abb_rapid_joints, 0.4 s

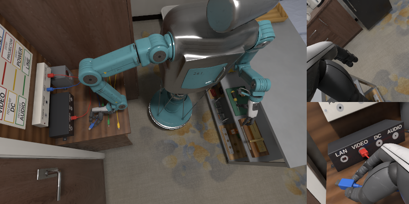R joints 20 82 -92 106 -3 -89 -125, 197 -641 54, 67 -55 -50, -63 -77 0, 7, tips 15 29 124, 16 57 125, 7 44 66. L joints -7 18 -4 144 10 -96 17, 336 239 127, -6 0 -100, -100 0 6, 96, tips 15 12 123, 21 -106 124, 4 -106 125. Torso joints 366. Base. Camera 466 -368 994, -33 12 -94, 21 98 5
T_ROB_R: MoveAbsJ [20.4,82.0,-92.4,106.0,-2.9,-88.9,-124.9], vmax, fine, tool0;
T_ROB_R: g_MoveTo 6.6;
T_ROB_R: Set_thumb [15.4,28.7,124.2];
T_ROB_R: Set_index [16.0,56.8,125.5];
T_ROB_R: Set_middle [6.8,43.8,66.4];
T_ROB_L: MoveAbsJ [-7.0,18.2,-4.5,143.6,9.5,-95.9,17.3], vmax, fine, tool0;
T_ROB_L: g_MoveTo 96.0;
T_ROB_L: Set_thumb [15.1,12.0,123.1];
T_ROB_L: Set_index [21.2,-105.7,124.2];
T_ROB_L: Set_middle [4.1,-106.2,125.3];
Set_torso [365.9];
Set_base [0.0,0.0,0.0];

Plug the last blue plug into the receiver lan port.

T_ROB_R: MoveAbsJ [31.5,75.6,-88.2,95.2,26.1,-95.2,-128.1], vmax, fine, tool0;
T_ROB_R: g_MoveTo 0.0;
T_ROB_R: Set_thumb [16.5,37.7,122.1];
T_ROB_R: Set_index [17.0,48.5,123.2];
T_ROB_R: Set_middle [6.8,45.0,63.2];
T_ROB_L: MoveAbsJ [-7.0,18.2,-4.5,143.5,9.5,-95.8,17.3], vmax, fine, tool0;
Set_base [-0.1,0.1,0.0];
